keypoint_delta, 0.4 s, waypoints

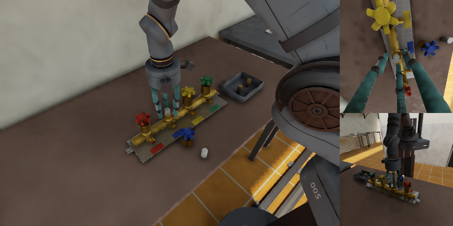R -35 465 439, 0 100 1, 93 0 -37, 48. Base. Camera 552, -4 74 67, 100 6 0

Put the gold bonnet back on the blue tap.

R500495500490500504510500497 B500500500
